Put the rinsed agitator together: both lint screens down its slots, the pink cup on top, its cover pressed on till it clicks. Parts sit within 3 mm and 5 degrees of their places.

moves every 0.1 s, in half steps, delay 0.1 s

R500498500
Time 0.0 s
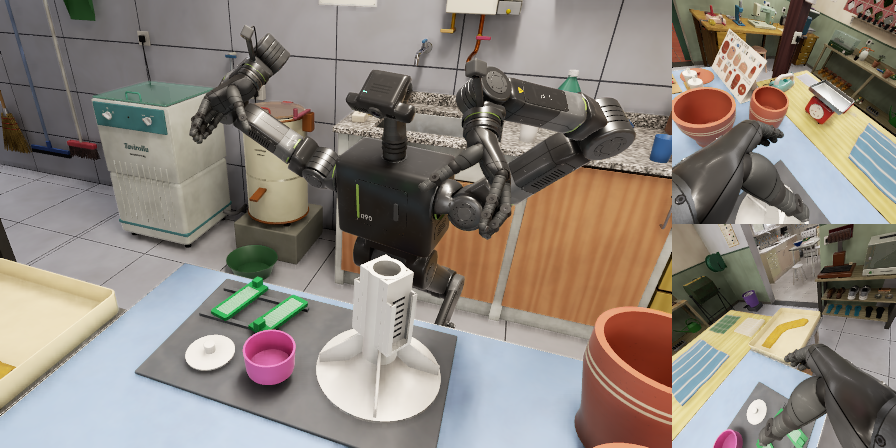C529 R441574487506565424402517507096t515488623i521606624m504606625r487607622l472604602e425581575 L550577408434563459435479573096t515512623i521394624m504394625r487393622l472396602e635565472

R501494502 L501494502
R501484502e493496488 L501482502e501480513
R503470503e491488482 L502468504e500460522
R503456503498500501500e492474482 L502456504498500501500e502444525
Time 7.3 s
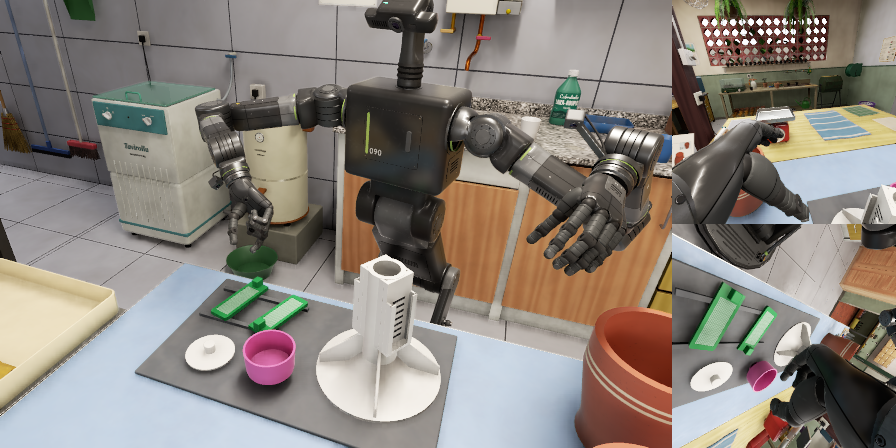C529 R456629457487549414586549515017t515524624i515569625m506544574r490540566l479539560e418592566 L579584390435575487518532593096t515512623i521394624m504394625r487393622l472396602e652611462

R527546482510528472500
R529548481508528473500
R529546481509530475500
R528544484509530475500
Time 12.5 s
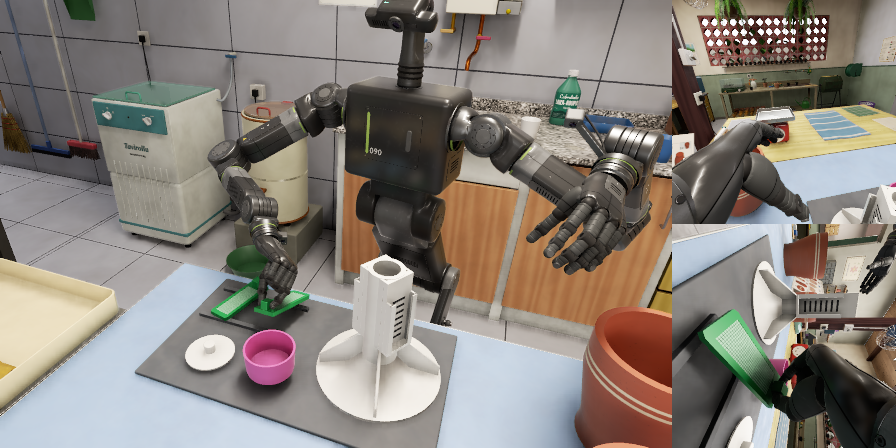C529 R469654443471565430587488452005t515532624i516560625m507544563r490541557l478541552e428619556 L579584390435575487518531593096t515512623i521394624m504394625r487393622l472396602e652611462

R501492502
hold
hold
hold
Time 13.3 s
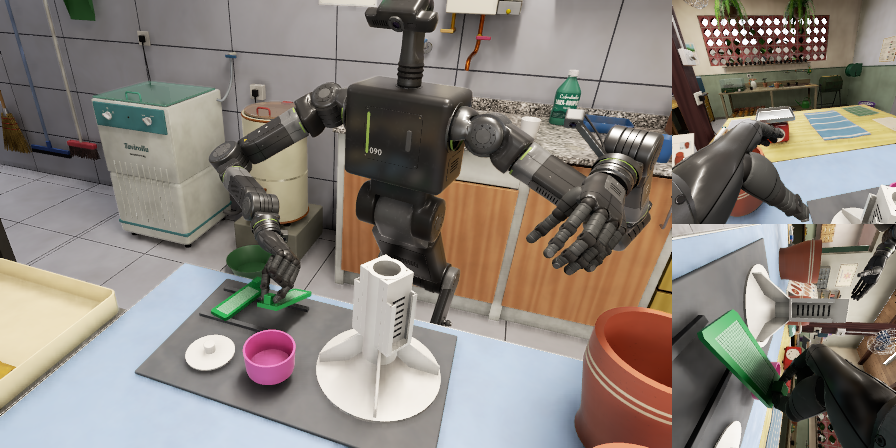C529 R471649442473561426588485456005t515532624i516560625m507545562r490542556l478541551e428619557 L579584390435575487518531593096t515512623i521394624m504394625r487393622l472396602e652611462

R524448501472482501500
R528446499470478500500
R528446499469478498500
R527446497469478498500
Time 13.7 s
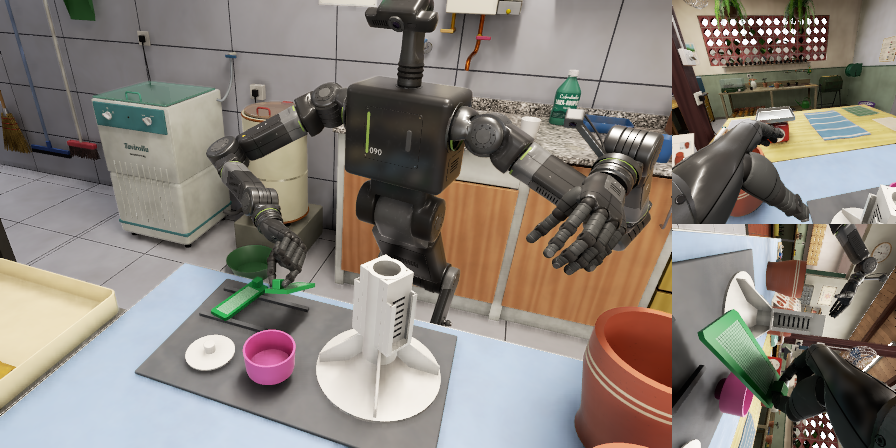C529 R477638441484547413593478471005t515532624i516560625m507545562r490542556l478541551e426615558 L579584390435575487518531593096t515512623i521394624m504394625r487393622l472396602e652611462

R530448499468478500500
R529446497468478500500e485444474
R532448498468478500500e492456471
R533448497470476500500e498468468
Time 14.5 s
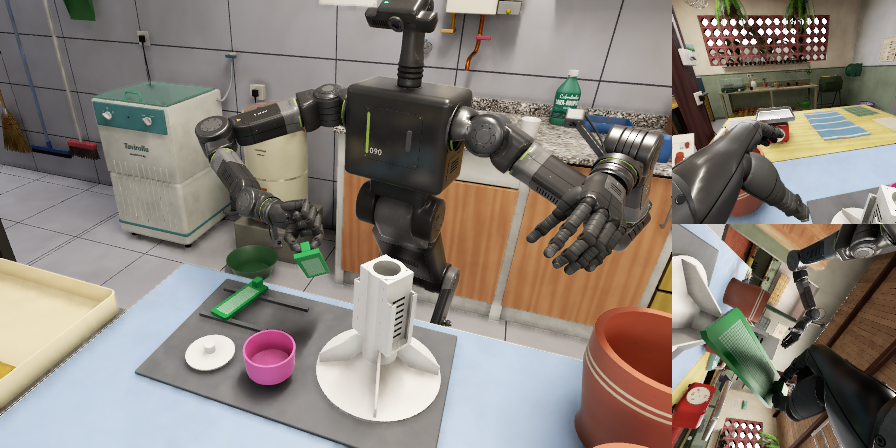C529 R491615439514504401596474513005t515532624i516560625m507545562r490542556l478541551e422599548 L579584390435575487518531593096t515512623i521394624m504394625r487393622l472396602e652611462

R534448493469478498500
R534448493467478499500
R534450493468478500500
R535450490468478500500
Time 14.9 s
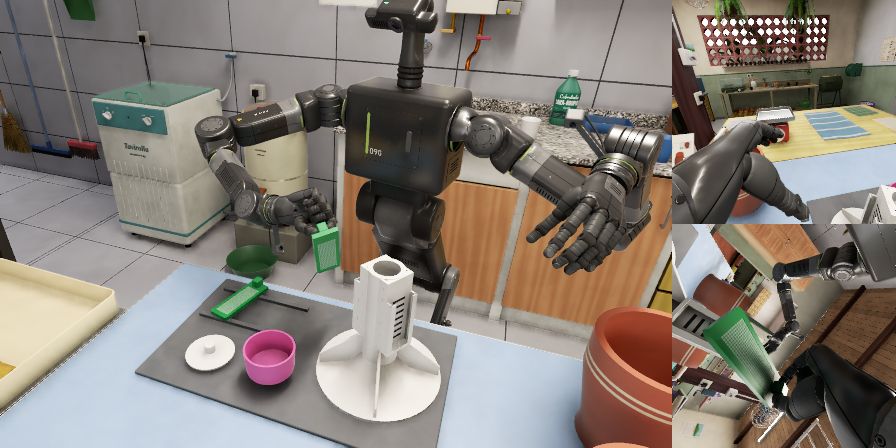C529 R498606438527485405593477530005t515532624i516560625m507545562r490542556l478541551e424597540 L579584390435575487518531593096t515512623i521394624m504394625r487393622l472396602e652611462

R537450489468478500500e525484444
R537452489470480500500e526480444
R534456488471480499500e529482445
R534462488473482498500e533482443
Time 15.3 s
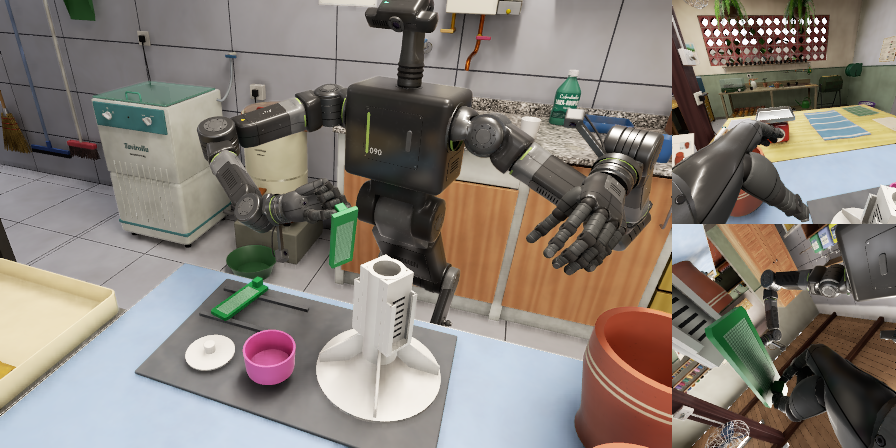C529 R507594435543462418586488550005t515532624i516560625m507545562r490542556l478541551e429594529 L579584390435575487518531593096t515512623i521394624m504394625r487393622l472396602e652611462

R531466487478486498500e532478448
R529472486483488501500
R523486488487492501500
R518496491
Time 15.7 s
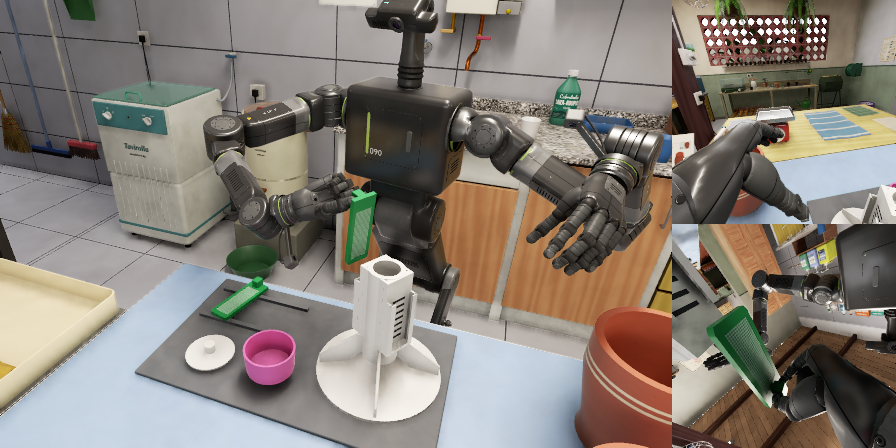C529 R513587433550450429580495560005t515532624i516560625m507545562r490542556l478541551e435590519 L579584390435575487518531593096t515512623i521394624m504394625r487393622l472396602e652611462

R509504496
hold
R499502503
L499496503
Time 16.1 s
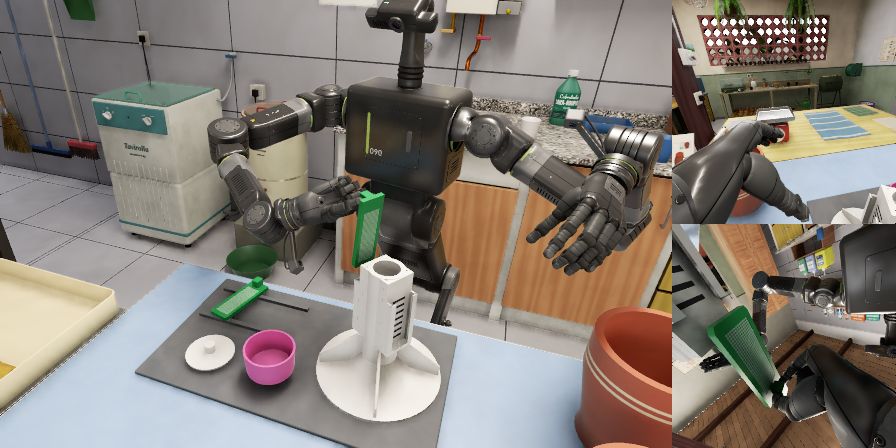C529 R516587431552448433578498562005t515532624i516560625m507545562r490542556l478541551e438591516 L579584390435575487518531593096t515512623i521394624m504394625r487393622l472396602e652611462

hold
hold
hold
R500498504498498501500
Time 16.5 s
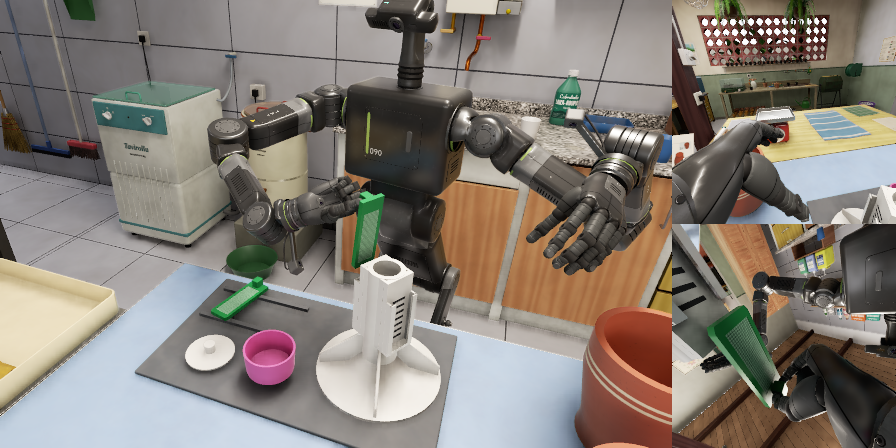C529 R516587431552448433578498562005t515532624i516560625m507545562r490542556l478541551e438591516 L579584390435575487518531593096t515512623i521394624m504394625r487393622l472396602e652611462

R500498504497498499500
R503500501494500496500
R504504498488502492500
R505506496485502491500
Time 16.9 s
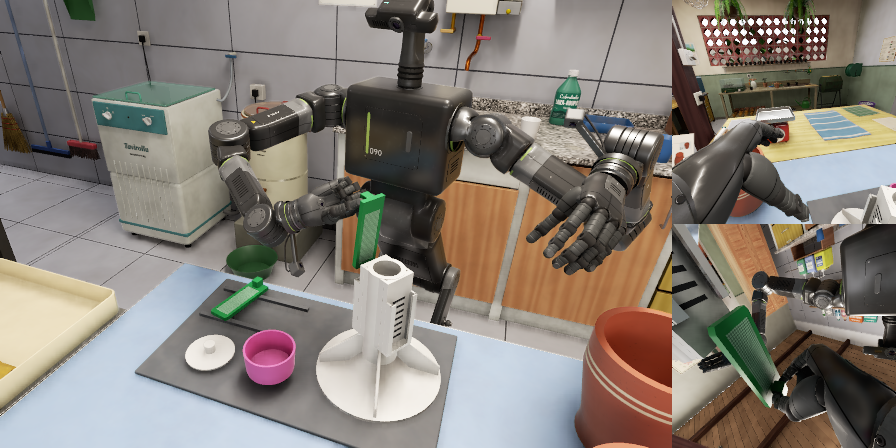C529 R517588431552445434578499563005t515532624i516560625m507545562r490542556l478541551e439592515 L579584390435575487518531593096t515512623i521394624m504394625r487393622l472396602e652611462

R505504496486502493500
R504504498491502495500
R503502501
R501500502e504492494
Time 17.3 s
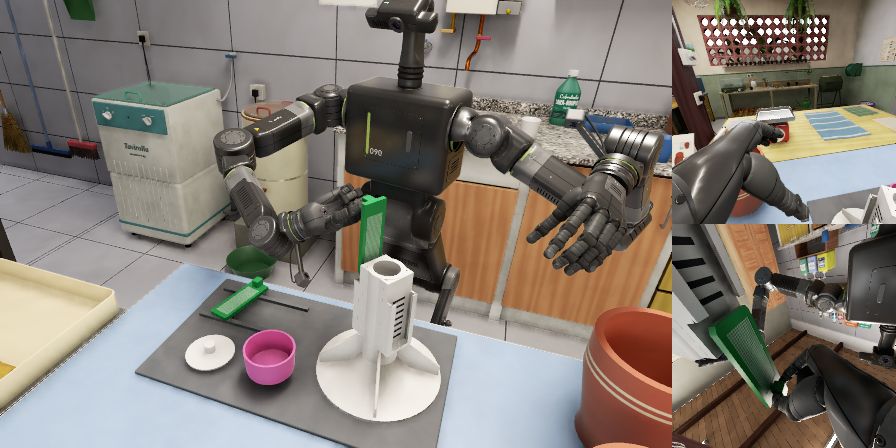C529 R517589430548438438579500562005t515532624i516560625m507545562r490542556l478541551e442596513 L579584390435575487518531593096t515512623i521394624m504394625r487393622l472396602e652611462

R499498503e504492494
hold
hold
hold
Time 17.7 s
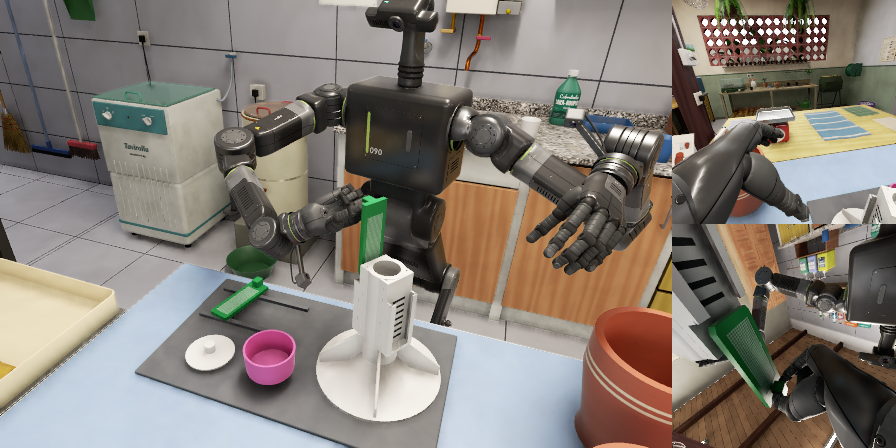C529 R518589429548438438579500562005t515532624i516560625m507545562r490542556l478541551e442596512 L579584390435575487518531593096t515512623i521394624m504394625r487393622l472396602e652611462

R501500502497500499500
R501502502
R502506499497500499500
R502512499t501514495r500501499
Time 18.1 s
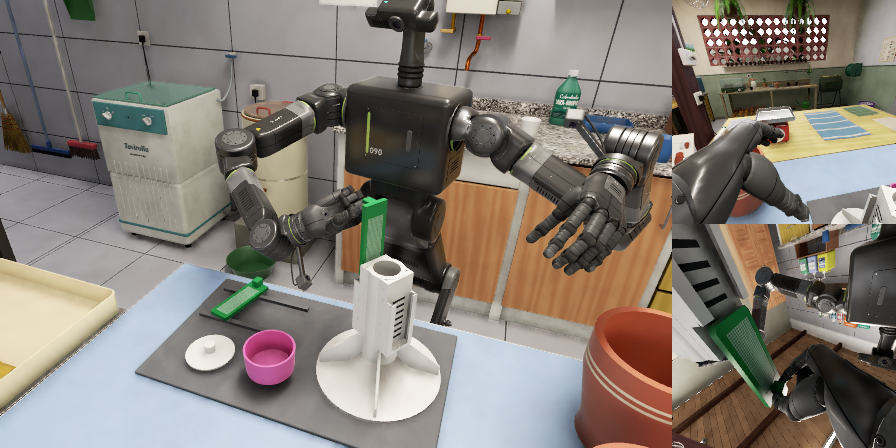C529 R518590429548437439579500562005t515532624i516560625m507545562r490542556l478541551e443596512 L579584390435575487518531593096t515512623i521394624m504394625r487393622l472396602e652611462

R503518501
R501520502
R499512503
hold
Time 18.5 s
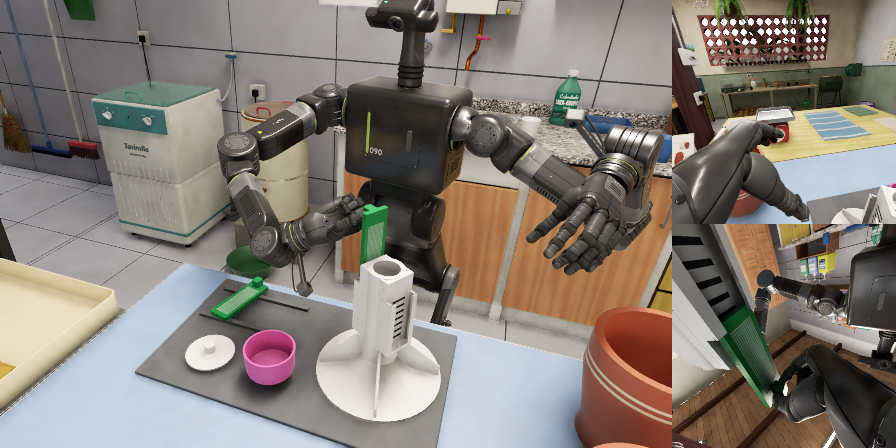C529 R518593429548436439579500562005t515533624i516560625m507545562r490543556l478541551e444598511 L579584390435575487518531593096t515512623i521394624m504394625r487393622l472396602e652611462

hold
hold
R498510505t502516494i503484494m500500501
R498522505t503525490i505475489r500500501
R498538505t503528489i505473488
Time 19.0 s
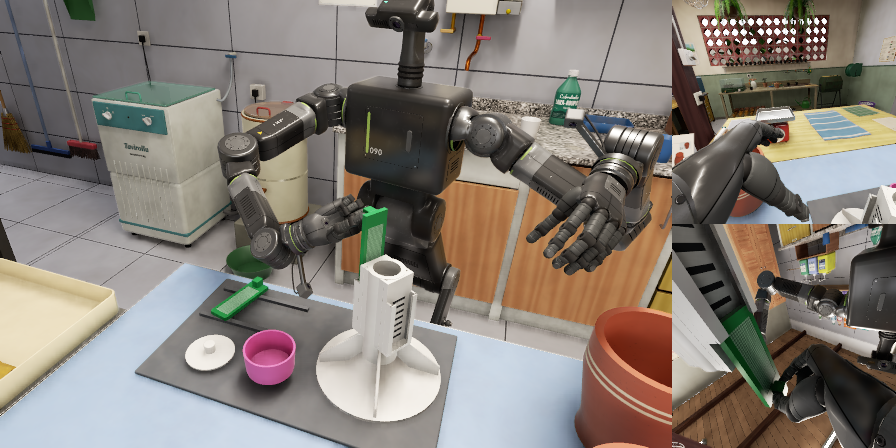C529 R518594429548437439579500562005t515533624i516560625m507545562r490543556l478541551e445599511 L579584390435575487518531593096t515512623i521394624m504394625r487393622l472396602e652611462

R499548503t503528488
R499556503r499501499
R501560502i505473487
R499560503
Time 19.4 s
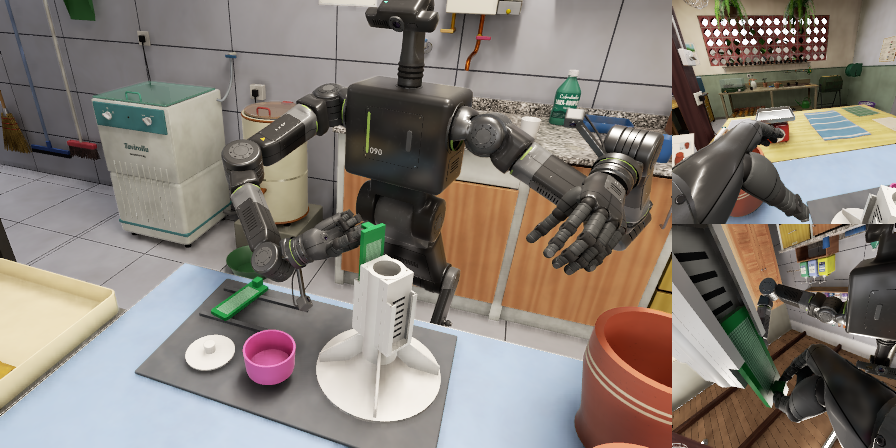C529 R518602429548436439579500562004t514534624i516560625m507545563r490543556l478541551e447604511 L579584390435575487518531593096t515512623i521394624m504394625r487393622l472396602e652611462

R499558503
R499552503
R499546503
R499538503e518512492
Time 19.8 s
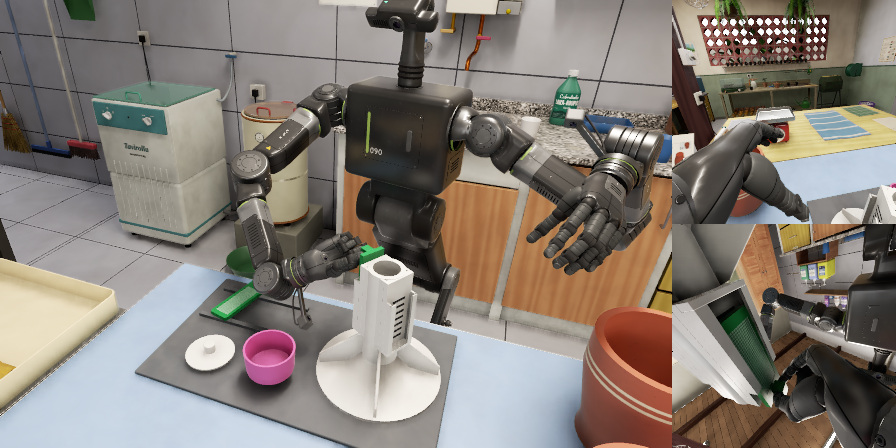C529 R518615429548436439579500562004t515534624i517560625m507545563r490543556l478541551e452610510 L579584390435575487518531593096t515512623i521394624m504394625r487393622l472396602e652611462

R499528503e514506492
R499520503e508504494
Rt506528488m500500499
Rt505527489i505472487
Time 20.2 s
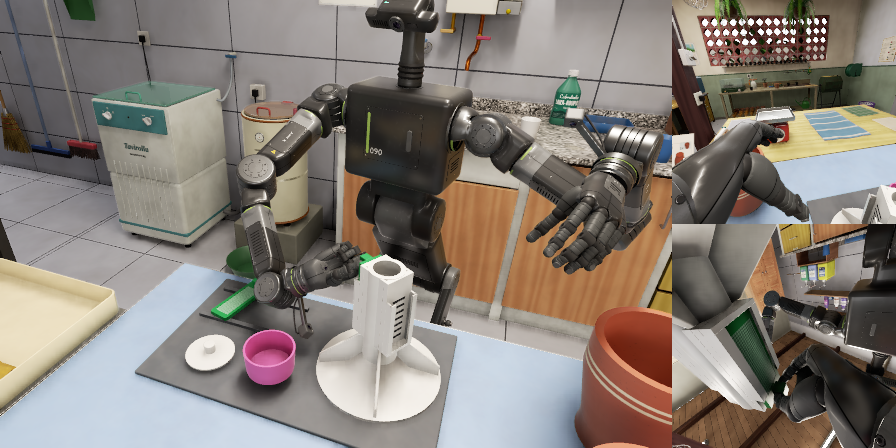C529 R518619429547435440579500562004t513533624i516560625m507545563r490543556l478541551e455612508 L579584390435575487518532593096t515512623i521394624m504394625r487393622l472396602e652611462

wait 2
Lm500501500
Li498500500m500515500r500508501l500502501
Li496500500m500547485r500538496l502520507
Li495500500m501554465r502563470l505551498
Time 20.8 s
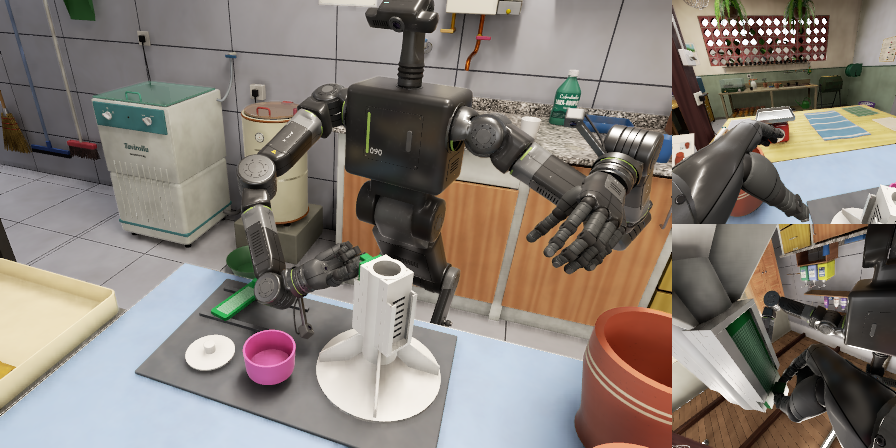C529 R518619429547435440579500562005t513533624i516560625m507545562r490543556l478541551e455612508 L579584390434574487518532593096t515512623i521394624m504398625r487395622l472396603e652611462

Lm502540454r502552450l507561471
Li498500500m502516466r502524453l505539452
Lr501504475l502513463
Lm501501494l500499486
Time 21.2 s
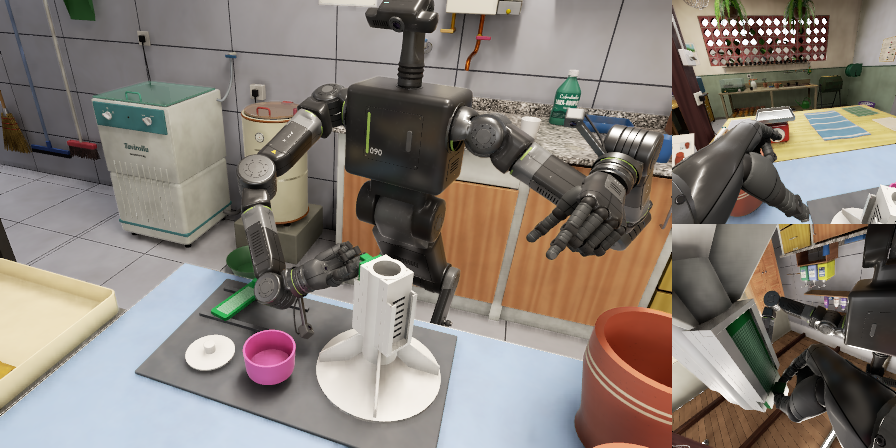C529 R518619429547435440579500562005t513533624i516560625m507545562r490543556l478541551e455612508 L579584390434574487518532593072t515512623i516396624m505454584r489459582l478458588e652611462

Ll501500498
R497510503 Lt500495501i500505501r500500498l500499497
R497500503 Lt500489502i500511502
R497496503t503515496i503485495 Lt500488501i500512501
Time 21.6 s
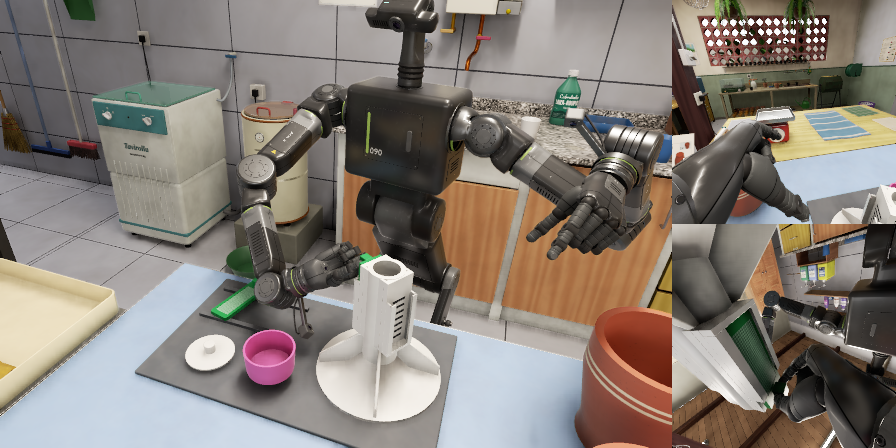C529 R518619429547436440579500562005t513533624i516560625m507545562r490543556l478541551e455611508 L579584390434574487518532593070t515511623i515396624m507456574r490460567l479461562e652611462

Rt499500500i500500501 Lt500488500i500513500
Rt499499500i500501500 Lt500490500i500511500
Rt499498499i499501499 Lt500489500i500512500
Rt500498499i500501499 Lt500488500i500512500
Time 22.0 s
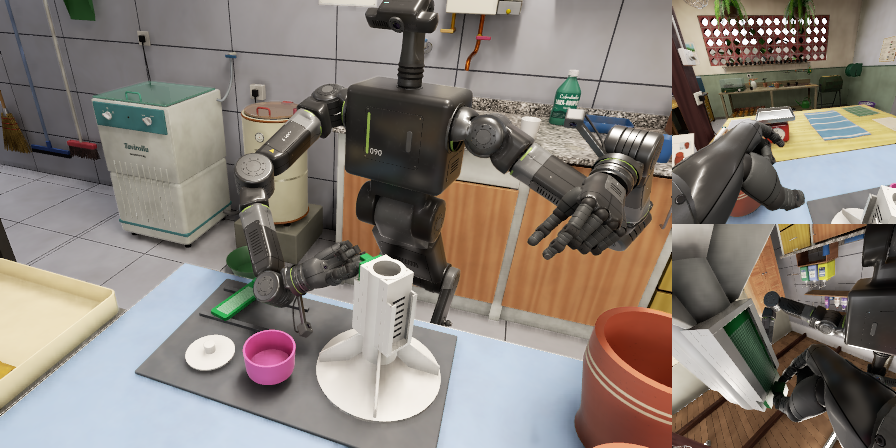C529 R518619429548437439579500562007t513532624i516561626m507545562r490543556l478541551e454611509 L579584390435575487518531593048t515497625i515411625m507456574r490460566l478461560e652611462

Rt500498500i500502500 Lt500490500i500512500
Rt501493500i500508500m500499504r500498503l500499502 Lt500491500i500507500
Rt501492501r500499503l500498505 Lt500491500i500505500
Rt502494500i500506500m500499508r500498506 Lt500499499i500504499
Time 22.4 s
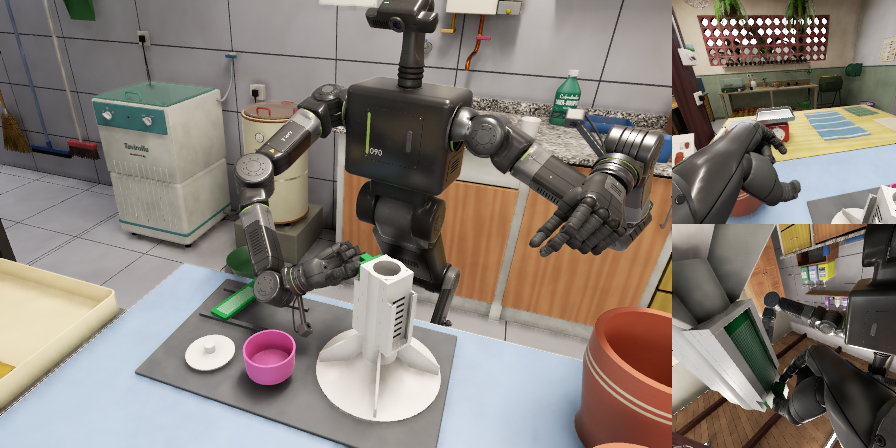C529 R518619429548437439579500562012t513528624i515565625m507545563r490543556l478541552e453611509 L579584390435575487518531593026t515483625i515427626m507456574r490460566l478461560e652611462

Rt501498500m499499507r500499504 Lt501490498i501515497m500500498r500499498l501500498
Rm499500506r500500502l501500502 Lt500497500i500501500m499500500r500499500l501500500
Rm500500502r500500502l501500502 Lt500491499i500506499m499500500r500499500l500500499
R495500509500502500500m500500502 Lt499502501i499494502m500500502r500500501l500500501
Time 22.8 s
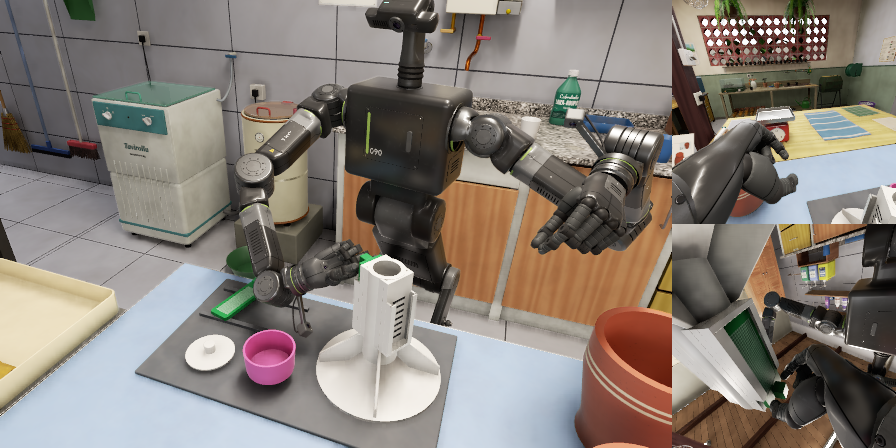C529 R518619429548437439579500562020t514522624i515571625m506543572r490541562l478539556e453611509 L579584390435575487518531593013t516474624i516437624m506456573r490460565l479461559e652611462

R483506518504504498500m500500502r500500502l500500502 Li499496501m500500501
R468510528511510495500r500500502
R454508534518516492500 Lt500501500
R446502537524520490500l501500501
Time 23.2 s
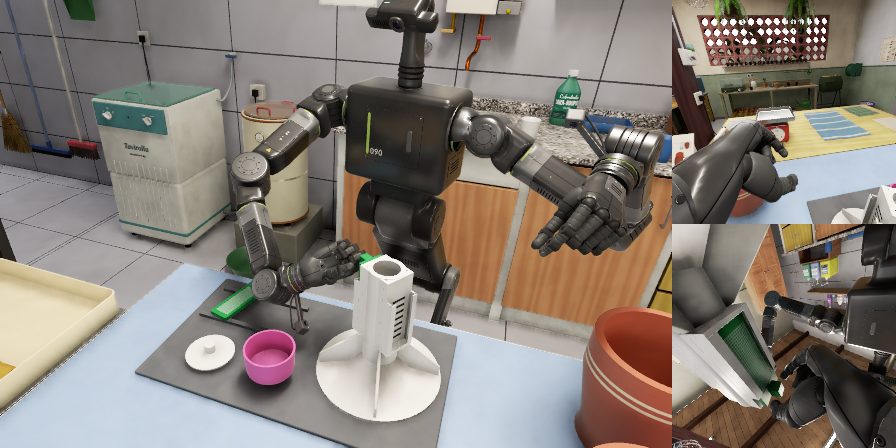C529 R516620431546438437580499560020t514522624i516571625m506543574r490541564l478539559e449611512 L579584390435575487518531593016t515475624i515432626m506456574r490460566l479461560e652611462

R445498534527522487500r500499501
R446496531529522486500 L493496503
R448494530527524487500 L479494502497502499500
R445492529528524489500 L454488504494506496500
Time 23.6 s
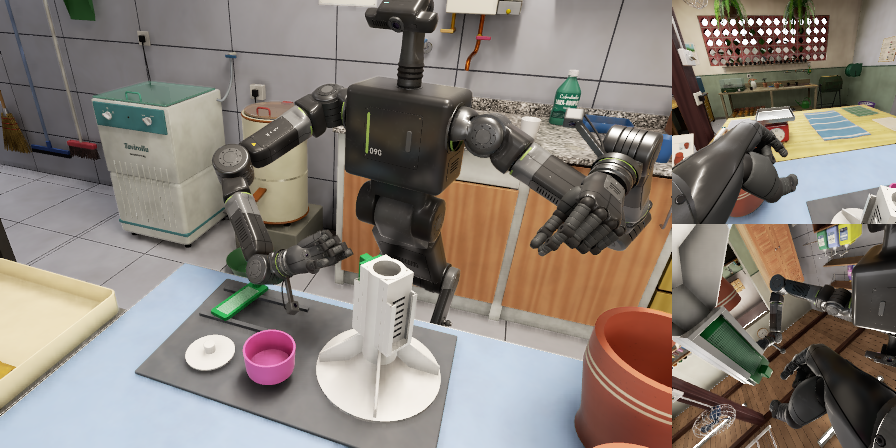C529 R505621436531447421587483546020t514522624i516571625m506543574r490540566l479539560e436610526 L579584390435575487518531593017t515475624i515431626m506456574r490460566l479461560e652610461

R442492528530524488500 L422482506491510493500e497452473
R442490526529522486500 L401482513485516491500e490448465
R443490526527524487500 L390486517480522489500e468466455
R445492523527524487500 L386492523477524486500e442496444
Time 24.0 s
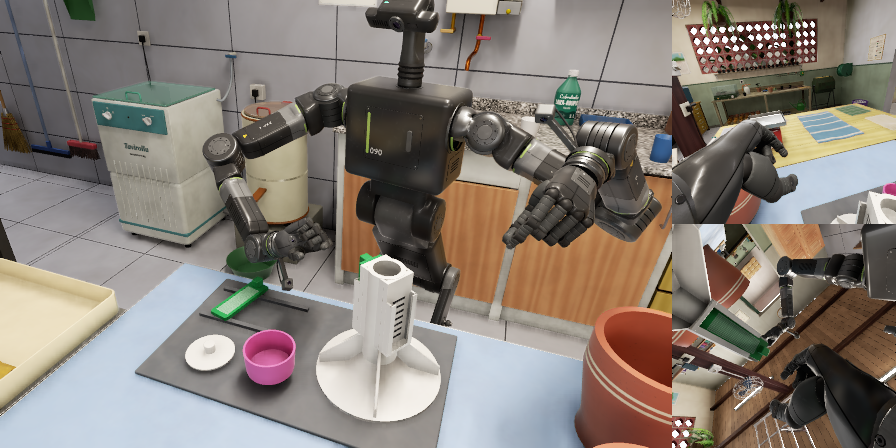C529 R491621442510466407591465523020t514522624i516571625m506543574r490540566l479539560e427608541 L565581391437577487526536590017t515475624i515431626m506456574r490460566l479461560e651602456

R445490523529524486500 L380496530474526485500
R444492521530524488500 L382502538474526485500
R442490522528524489500 L384506544475528487500
R445492523527524487500 L391514550477526486500
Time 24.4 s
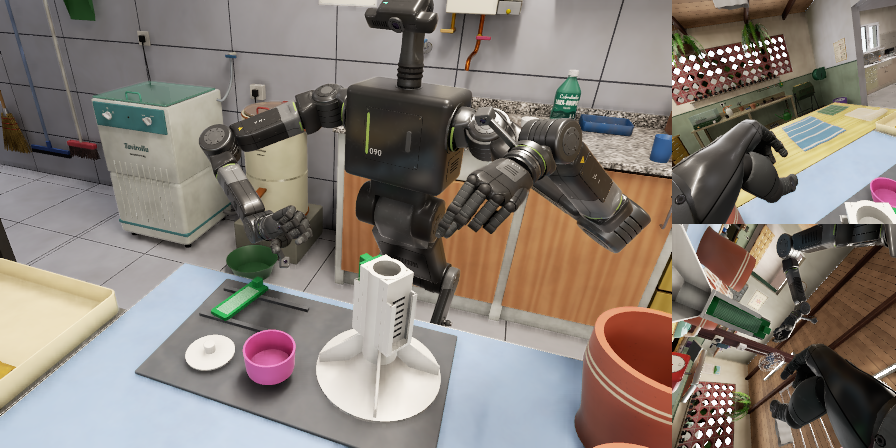C529 R481620445493483402590456502020t514522624i516571625m506543574r490540566l479539560e422606555 L545581395443581485543545578017t515475624i515431626m506456574r490460566l479461560e637603445

R445492523529524486500 L395520554476526484500
R444492521530524488500 L399526559474526485500
R443492519528524489500 L404530561477526486500
R443492519529524486500e491464536 L406536565477528486500
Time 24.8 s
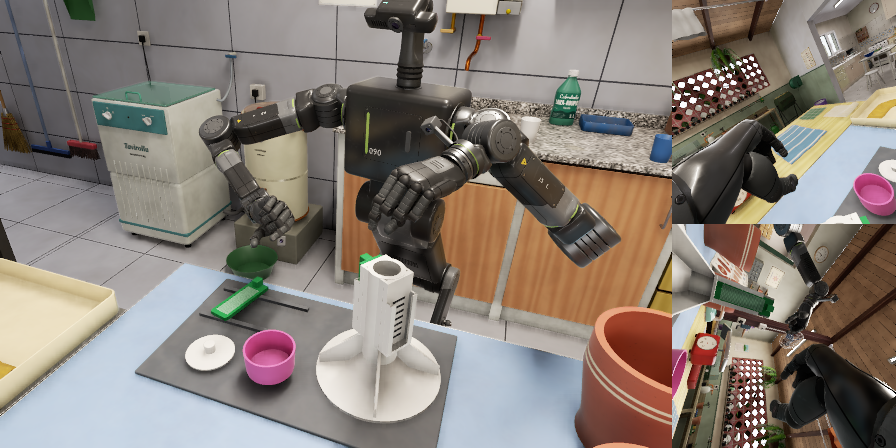C529 R468620449476504403584450477020t514522624i516571625m506543574r490540566l479539560e420603567 L522585404449584482562551560017t515475624i515431626m506456574r490460566l479461560e621607438

R443492519529524486500e490452528 L409538568476528484500
R442494517530524488500e490448524 L415544572474526485500
R444498517530524488500 L422548573475526487500
R444498517531526485500 L426552578477526486500
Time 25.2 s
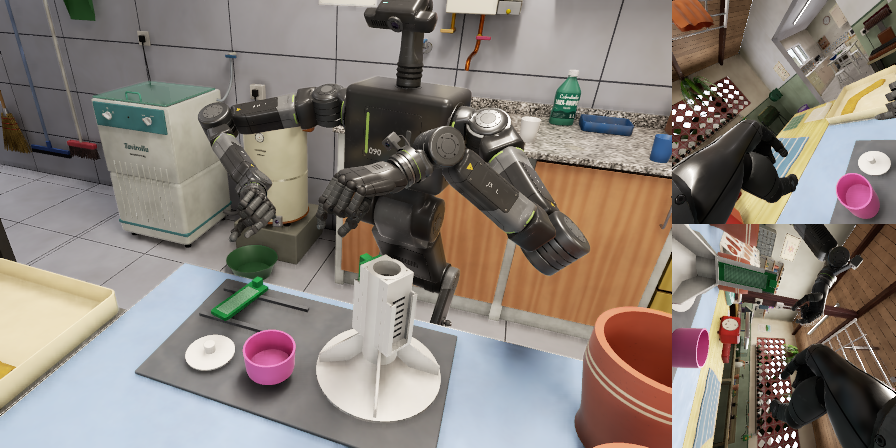C529 R454619453460529413572451451020t514522624i516571625m506543574r490540566l479539560e418595573 L501594419455586475578551535017t515475624i515431626m506456574r490460566l479461560e606610435

R444498517529526486500 L431556578476526484500
R444496517530524488500 L437558578476526484500
R442498516530524488500 L440562581476526484500
R443498515531526485500 L443564582477526486500
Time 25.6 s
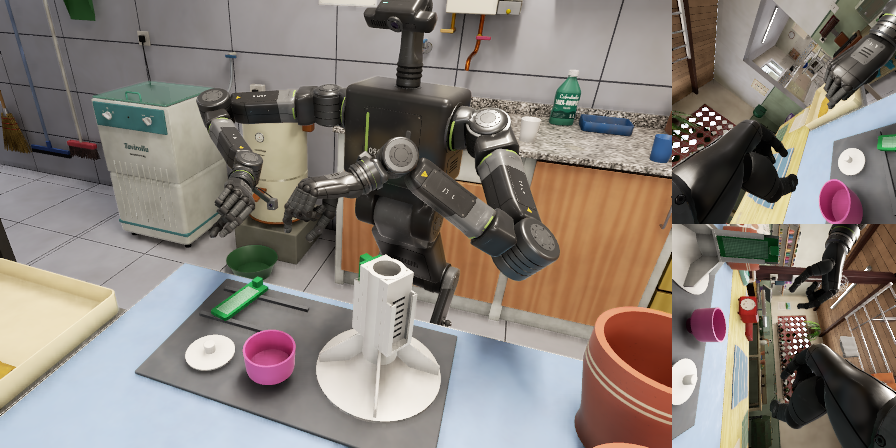C529 R443620457451547426560456433020t514522624i516571625m506543574r490540566l479539560e417585576 L488604432459586469587546514017t515475624i515431626m506456574r490460566l479461560e593614435

R443500515531526485500 L447566582477528486500
R445500514530524488500 L452568583477528486500
R443502513530524488500e502446490 L456570583476526484500
R444502512531524487500e503448486 L461572583476526484500
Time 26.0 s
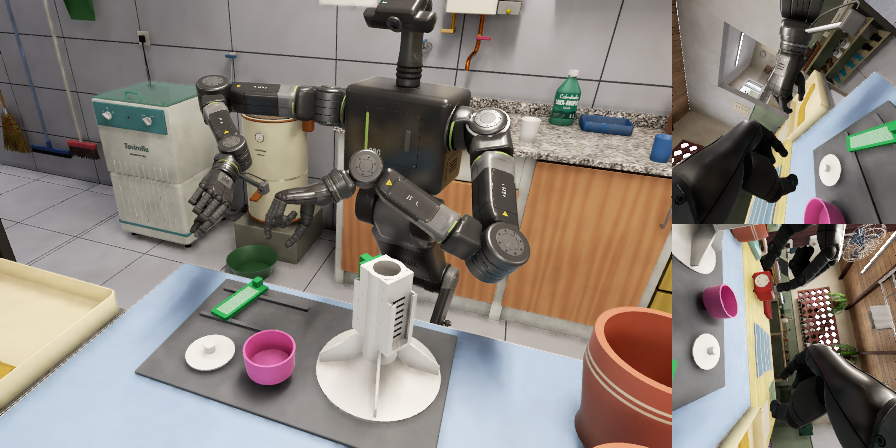C529 R429621461445567450541469414020t514522624i516571625m506543574r490540566l479539560e417576576 L474619450463584461593535487017t515475624i515431626m506456574r490460566l479461560e582618438

R444502512531526485500e504456479 L465574584476526484500
R447506513529524486500e505462476 L467576583477526486500
R448506511526522489500 L470580584477526486500
R451506512522520491500 L475580580479526485500
